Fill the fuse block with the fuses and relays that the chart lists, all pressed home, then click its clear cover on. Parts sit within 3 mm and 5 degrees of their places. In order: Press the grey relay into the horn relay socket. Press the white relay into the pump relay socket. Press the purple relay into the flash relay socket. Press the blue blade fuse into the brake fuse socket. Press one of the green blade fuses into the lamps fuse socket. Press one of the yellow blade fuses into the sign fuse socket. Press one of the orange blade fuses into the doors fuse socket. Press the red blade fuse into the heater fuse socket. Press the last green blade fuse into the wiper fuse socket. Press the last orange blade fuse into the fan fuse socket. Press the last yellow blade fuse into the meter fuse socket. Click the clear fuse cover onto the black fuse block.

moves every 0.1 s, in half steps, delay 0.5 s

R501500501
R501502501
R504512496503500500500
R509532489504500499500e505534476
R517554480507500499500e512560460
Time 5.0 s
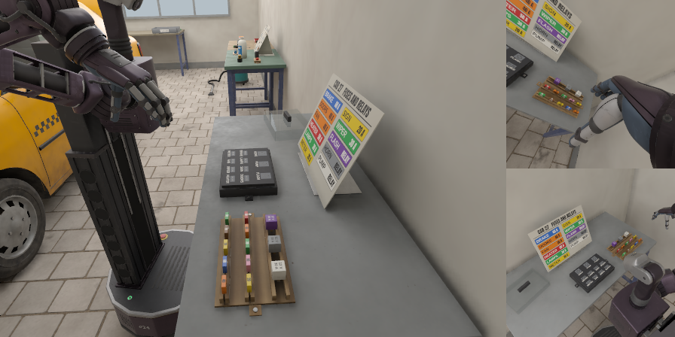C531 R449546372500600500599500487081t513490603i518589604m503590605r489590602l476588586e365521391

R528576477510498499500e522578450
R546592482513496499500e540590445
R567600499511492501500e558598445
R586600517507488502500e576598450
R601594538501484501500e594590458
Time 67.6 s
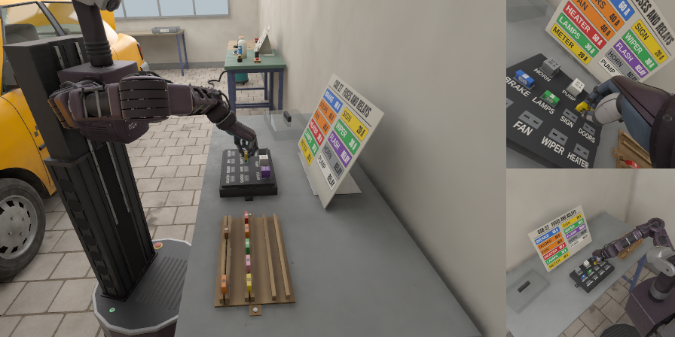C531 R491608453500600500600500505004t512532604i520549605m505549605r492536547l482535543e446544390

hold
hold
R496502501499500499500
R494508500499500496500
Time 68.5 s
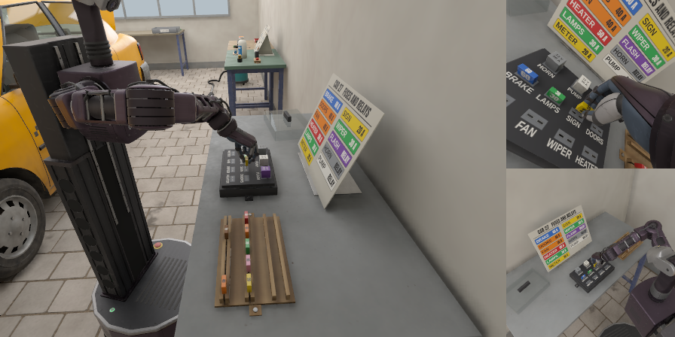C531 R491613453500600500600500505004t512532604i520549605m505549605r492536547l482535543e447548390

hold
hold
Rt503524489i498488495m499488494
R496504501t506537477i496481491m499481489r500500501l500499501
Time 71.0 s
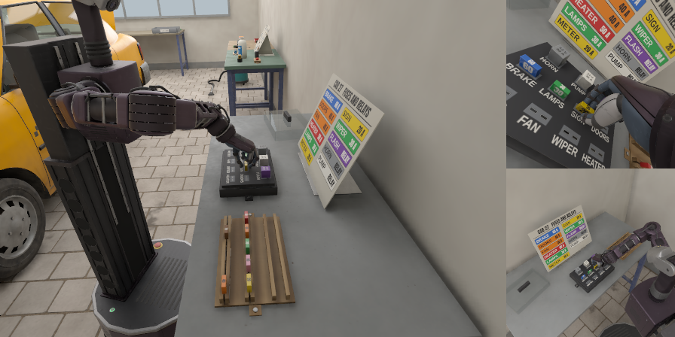C531 R491617453502600500600498505017t512525604i520555605m505554605r491535550l482534546e448550390

R498464491
R498464477r500500501l501500501
R499472457
R500484438r500499501e458486454
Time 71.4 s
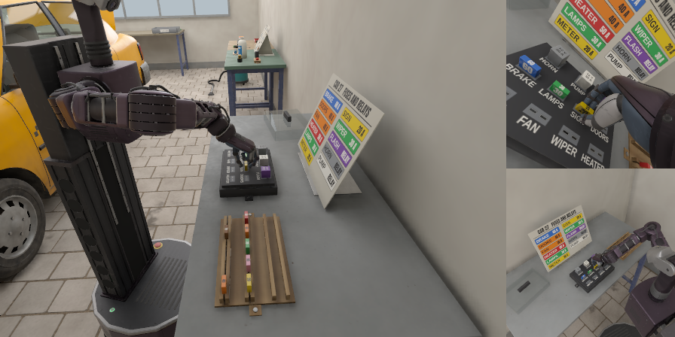C531 R491616453502600500600498505019t512524604i519555605m505555605r491535553l481534548e447550390

R500494419e448492445
R499498404l500499501
R501500397500500503500
R501504394
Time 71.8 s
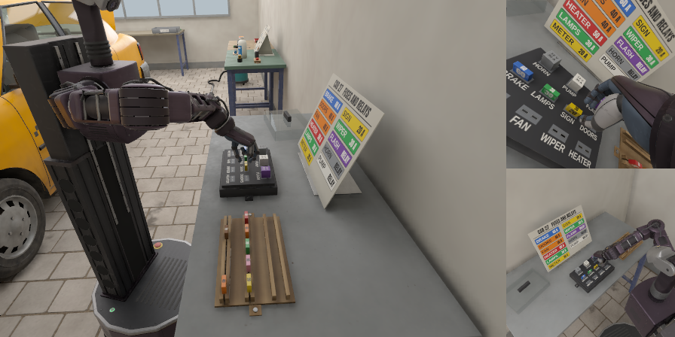C531 R491610449502600500600498505021t512523604i520556605m505556605r491534555l482534549e445546388

R501508394e430506450
R500518392e434512457
R500530392e445520466
R501536394e448522469
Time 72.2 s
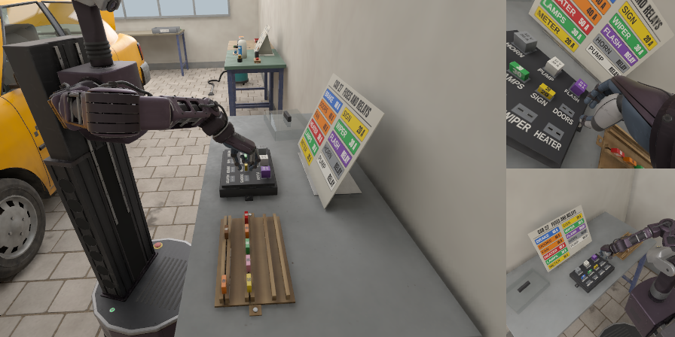C531 R491609432502600500600498505021t512523604i520556605m505556605r492533556l482533550e435545376

R501532400e459516478
R500520411e467512484
R501506426
R500500446
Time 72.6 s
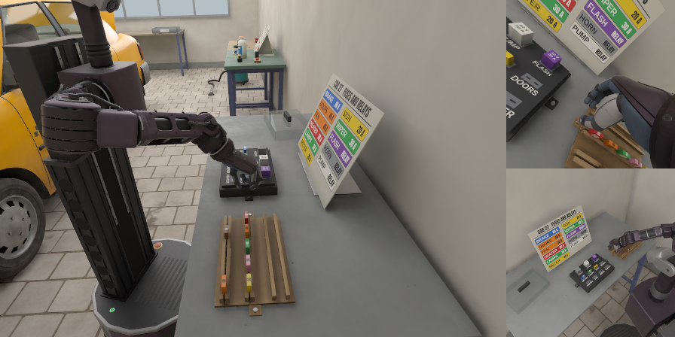C531 R492613407500600500600499505021t512523604i520556605m505556605r492533556l482533550e419548364

R500498470
R499500484499500501500
R500498494
hold
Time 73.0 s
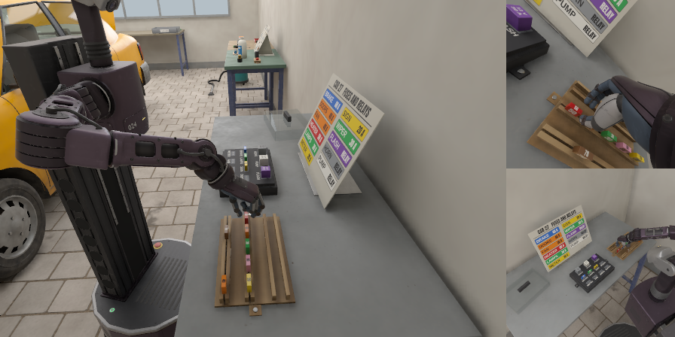C531 R493617388500600500600500505021t512523604i520556605m505556605r492533556l482533550e412551360

hold
R499500501
hold
hold
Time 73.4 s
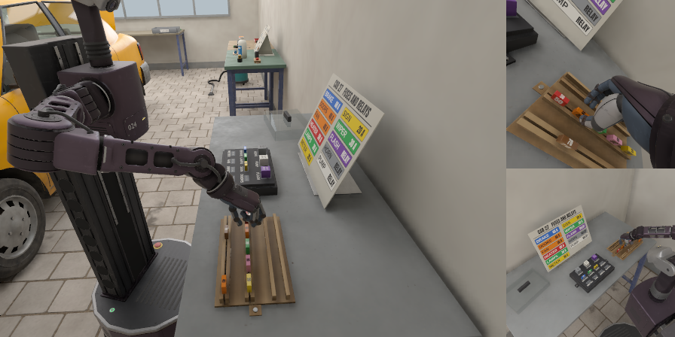C531 R493617383500600500600500505021t512523604i520556605m505556605r492533556l482533550e410551360

R500508503
R500518503
R499524501
R499522501t501504500i500497500m500495500
R499514501
R500508503i500496500m500495500
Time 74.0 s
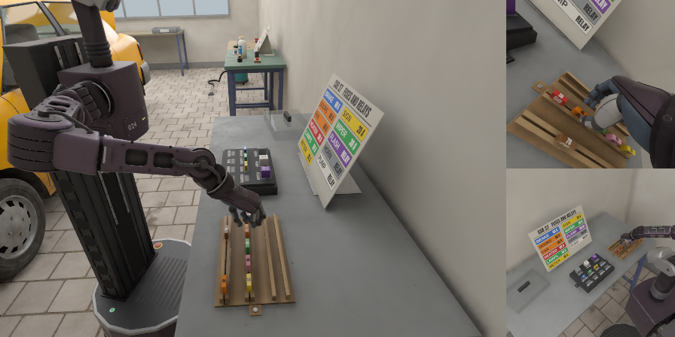C531 R493617383500600500600500505021t512523604i520556605m505556605r492533556l482533550e410551360

Rt500503500i500496500m500495500
Rt500503500i500496500m500495500
Rt500503500i500496500m500495500
Rt500503500i500496500m500495500
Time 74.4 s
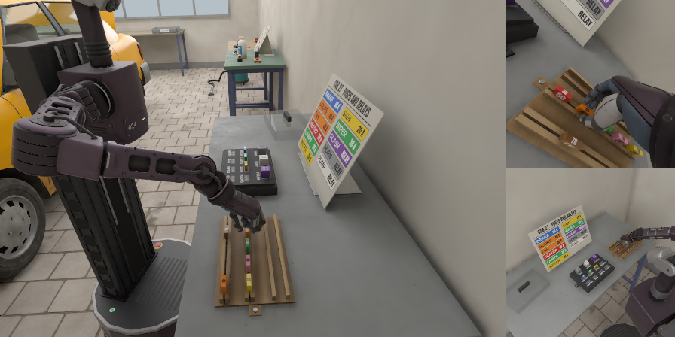C531 R493622383500600500600500505017t512524604i520555605m505554605r492533556l482533550e411553360

Rt500499500i500496500m500500499
Ri500496500m500500499
Rt500504499i500499500m500497499
R499492501t501511497i500499499m499494498r500501498l500500499
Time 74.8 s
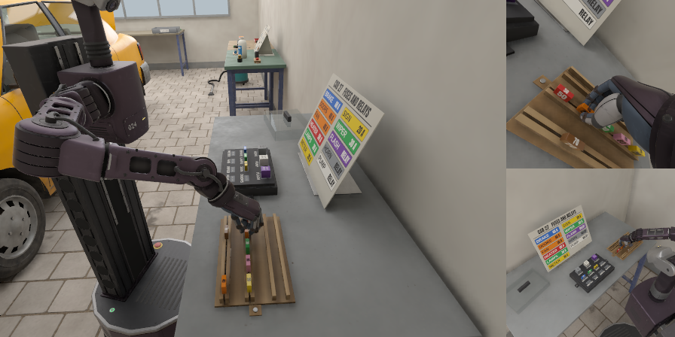C531 R493623383500600500600500505008t513528604i520550605m505548605r492533556l482533550e412553360

R498480504t501515495i499497498m499492497r500500497l501500498
R499462511t501514495i499495497m499492496
R499446525t501513496r500500498l501501498
R499436547t501512496i499494498r500500498l501500498
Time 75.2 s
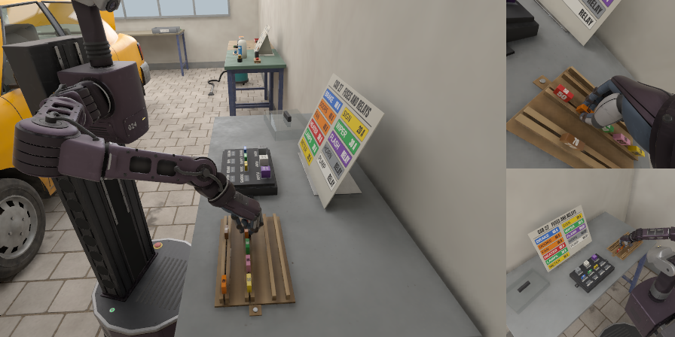C531 R493623383500600500600500505007t513527604i520546606m506547605r492533556l482533550e412553360

R499436568r500500498
R500448589r500500498l500500498
R499466606
R500484616m500492496r500500498l500500498
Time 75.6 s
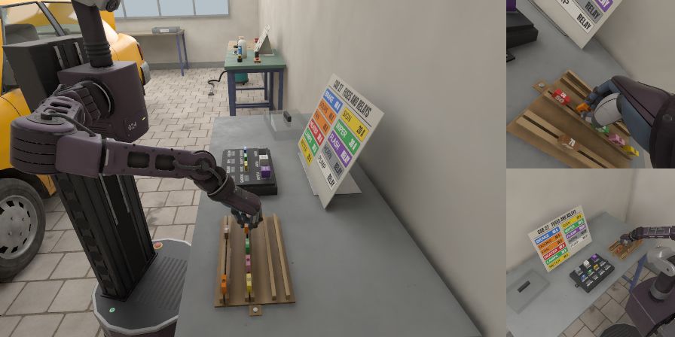C531 R493618384500600500600500505004t513530604i520548605m505546606r492534553l482533548e411552360

R501494620e562480536
R500498619r500501498l500501498e570484545
R500498616e570486550
R500502605e564492550
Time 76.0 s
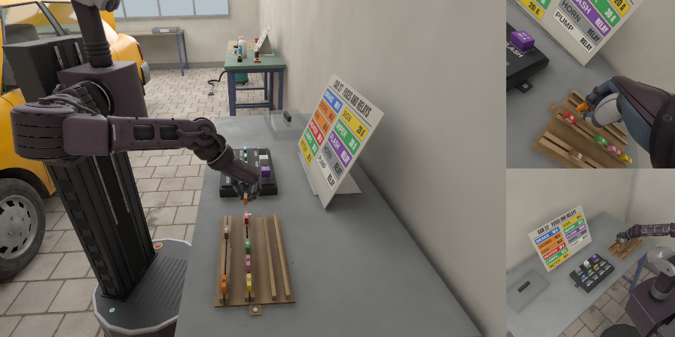C531 R493606401500600500600500505004t513530604i520547605m505546605r492534551l482533546e415546363

R500504586e553498544
R500512562t500512496r500501499l500501499e541502536
R497528541
R499536523
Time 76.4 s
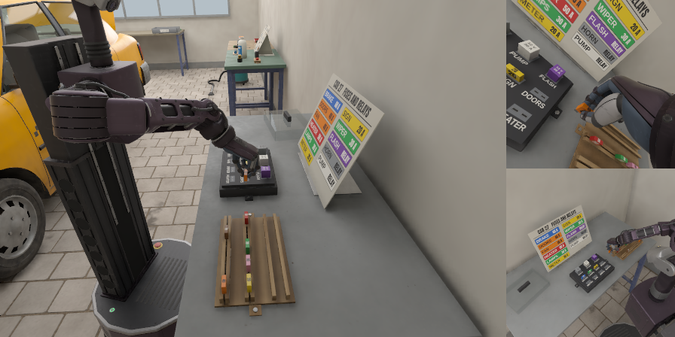C531 R492605422500600500600500505004t513530604i520547605m506546605r492534549l482533544e425543369

R498532510501500499500
R500522503
R499512501500500500500
hold
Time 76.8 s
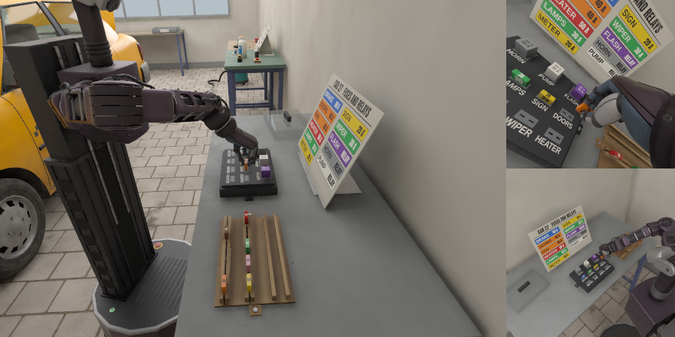C531 R492607438500600500600500505004t513530604i520547605m506546605r492535548l482535543e437542379

hold
hold
R499502501497496500500
R500508503496490498500
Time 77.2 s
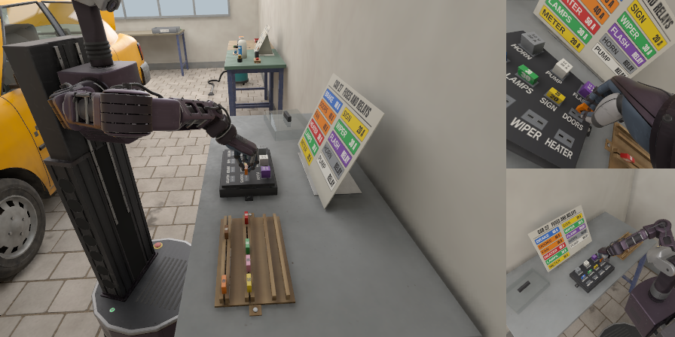C531 R492613439500600500600500505004t513530604i520547605m506546605r492535547l482535543e439547380

R500514503
R499516501
R499510501
hold
hold
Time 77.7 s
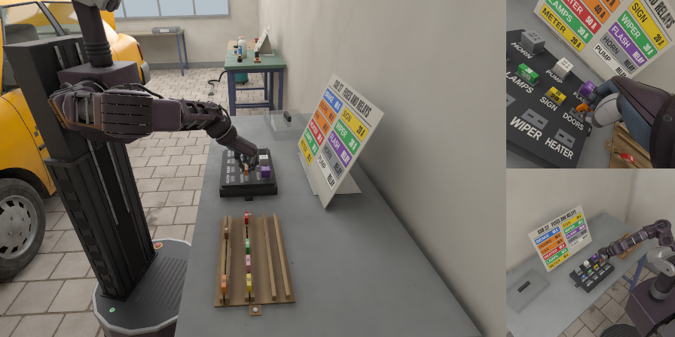C531 R492614439500600499600500507004t513530604i520547605m506546605r492535547l482535543e440547380

R497504503t502523490i498490496m498486492l500500501
R496506501t505536478i496482491m497479486r500500501
R496510501t507541472i496479488m497476483r499501500
R499514501
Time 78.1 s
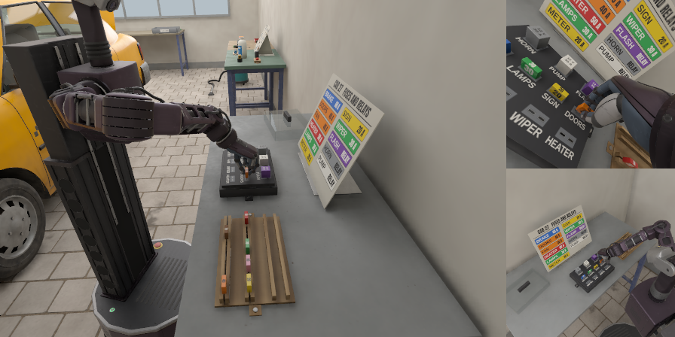C531 R492616439501600498600499510004t513530604i520547605m506546605r492535547l482535543e440548380

R499520501
R499524501499500501500l500500499
R497528500r500500499
R497532500
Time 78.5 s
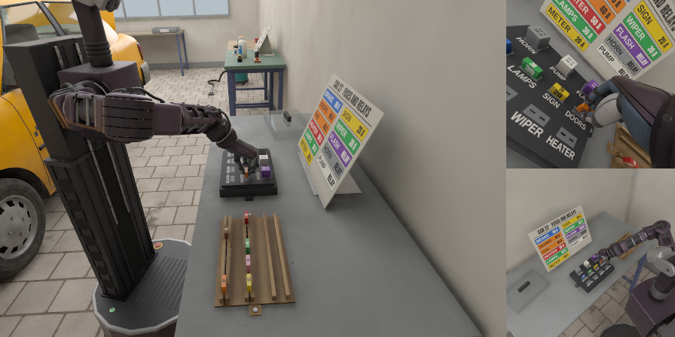C531 R492616439501600499600499510003t513531604i520546605m505546605r492535548l482535543e440549380

R497530500t507540471i497479488m498477485
hold
hold
R497508500t503523489i498489495m499488494
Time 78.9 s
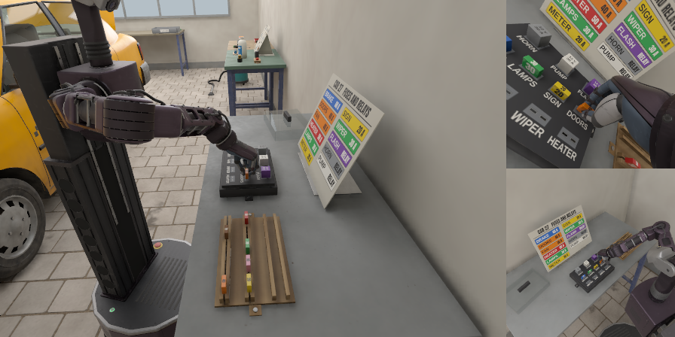C531 R492617440502600498600498510002t513531603i518546604m505546605r491536548l481535543e440550380

R497496500t500500501i499500500m500499500
R500494500t500497500i500502500m501501500
Rt500496500i500503500m501503499
R497496500t500497499i500504500m500504499
Re501492504
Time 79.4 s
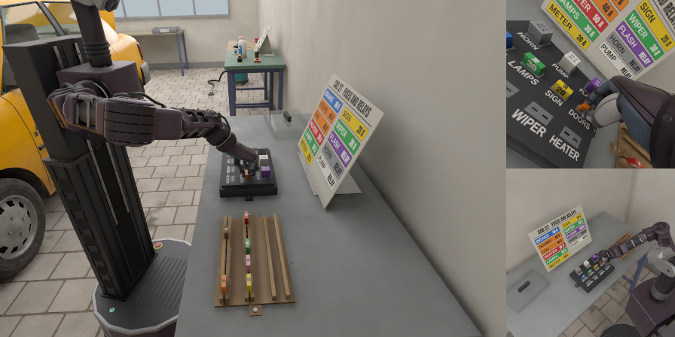C531 R492618440502600498600498510002t513531603i519546604m505545605r491536547l481535542e440551380

Ri500501500m500504500r500500501l500500501
Rt500499500i501501500r500499503l501499503
Rt500499501l501498503
R500494503t500497501i501504500m500503500r500498505l500499503
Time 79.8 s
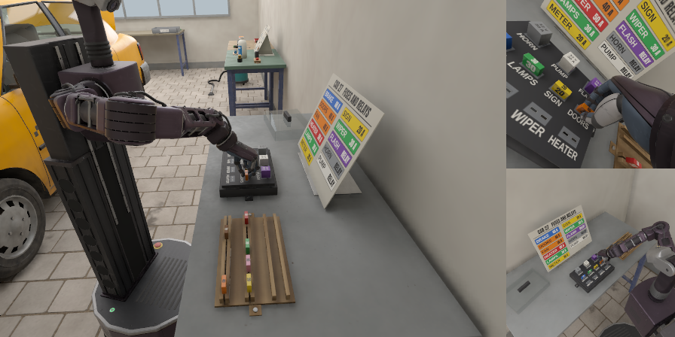C531 R492618439501600498600500510009t513527604i518549605m505548605r491536547l481535542e440550380

R500484503i501504501m500503501r500500503l500500502
R499474499r500500503l500500501
R498466491r500500503l501500501
R498464480500502500500r500500502l500500501
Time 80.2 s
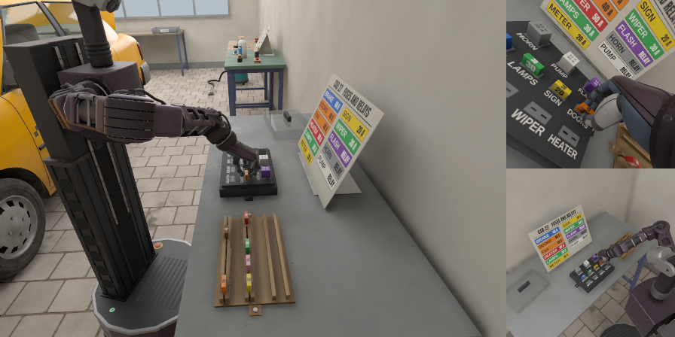C531 R492618439501600498600500509014t513526603i519552605m505553605r491535549l482534544e440549381

R498470464r500500502l500500501
R497484446500502500500r500500501l500500501
R498498426501502501500l501500501e451500458
R499514412l501500501e446510455
